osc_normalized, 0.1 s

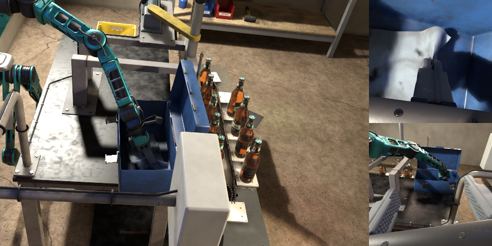R 350 -58 457, -8 99 -7, 96 9 26, 94. L 463 724 55, 27 47 -84, 95 3 33, 2. Camera 1567 627 1177, -76 13 -64, 6 99 14

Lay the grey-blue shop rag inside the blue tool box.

[0.000, 0.000, 0.000, 0.000, 0.000, 0.000, -1.00, -0.004, -0.002, -0.042, 0.002, -0.006, 0.000, 0.99]
